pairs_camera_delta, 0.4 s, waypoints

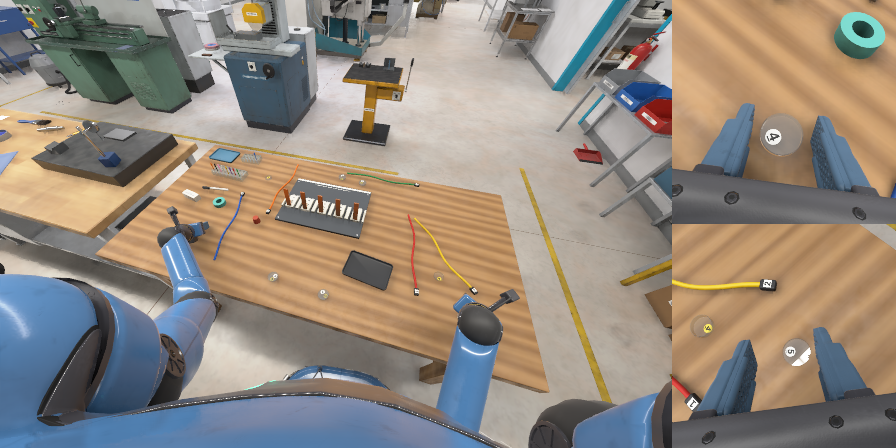R 400 244 647, 49 17 86, 64 60 -48, 52. L -580 11 945, -20 -16 97, 96 -21 17, 52. Base. Head 8 52. Camera 766, 0 -62 -78

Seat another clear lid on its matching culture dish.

R: position x=+0 y=+0 z=+0 | L: position x=+0 y=+0 z=+0 grip=-17 | base forward=+0 left=+0 turn_left=+0.0
